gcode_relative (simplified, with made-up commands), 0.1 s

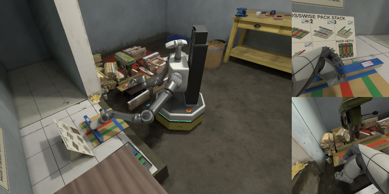R 599 -127 113, 72 25 -64, 31 -95 -3, 16, tips 15 28 134, 17 73 135, 6 47 81, -11 43 72. L 821 500 76, 44 -42 -80, -69 -72 -1, 26, tips 15 -29 134, 26 -71 135, 8 -72 135, -12 -47 60. Base. Camera 170 1427 1159, 12 -78 -61, -99 -10 -5

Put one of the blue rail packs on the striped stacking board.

T1 G91 G1 X0.0 Y0.0 Z0.0 A0.0 B0.0 C0.0 S15.5
T2 G91 G1 X0.8 Y-0.5 Z-4.6 A-0.2 B0.0 C-0.3 S11.8
